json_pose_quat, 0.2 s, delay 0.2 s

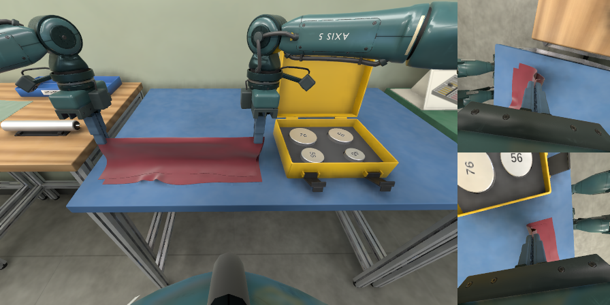R 476 -71 907, -13 0 -99, -99 0 13, 2. L 473 305 906, -13 -1 -99, 99 -1 -13, 2. Base. Head 0 42. Camera 113 0 1184, 74 0 -67, 0 -100 0
{"right": {"position": [0.476, -0.071, 0.907], "rotation": [0.045, 0.707, -0.704, -0.046], "gripper": 0.002}, "left": {"position": [0.473, 0.305, 0.906], "rotation": [0.043, -0.708, -0.703, 0.049], "gripper": 0.002}, "base": [0.000, 0.000, 0.000], "head": [0.000, 0.732]}

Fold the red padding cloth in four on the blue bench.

{"right": {"position": [0.506, -0.072, 0.877], "rotation": [0.068, 0.705, -0.703, -0.064], "gripper": 0.001}, "left": {"position": [0.503, 0.307, 0.877], "rotation": [0.062, -0.706, -0.702, 0.066]}, "head": [0.000, 0.731]}
